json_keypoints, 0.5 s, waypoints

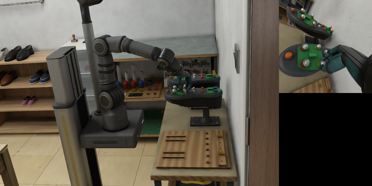R 421 3 193, -1 0 -100, 72 69 -1, 12, tips 12 26 104, 20 50 105, 5 50 105. Base. Camera 515 -1448 790, -20 90 -38, 98 17 -11
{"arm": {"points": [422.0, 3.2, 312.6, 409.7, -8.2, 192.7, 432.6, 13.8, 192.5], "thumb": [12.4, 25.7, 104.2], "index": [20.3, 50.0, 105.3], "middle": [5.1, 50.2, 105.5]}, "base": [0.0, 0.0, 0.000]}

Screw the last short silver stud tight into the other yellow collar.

{"arm": {"points": [421.4, 3.2, 314.5, 411.5, 6.9, 194.6, 429.9, -1.1, 194.5], "thumb": [13.6, 33.1, 102.3], "index": [19.3, 46.0, 103.3], "middle": [5.2, 44.4, 103.4]}, "base": [0.1, 0.1, 0.000]}
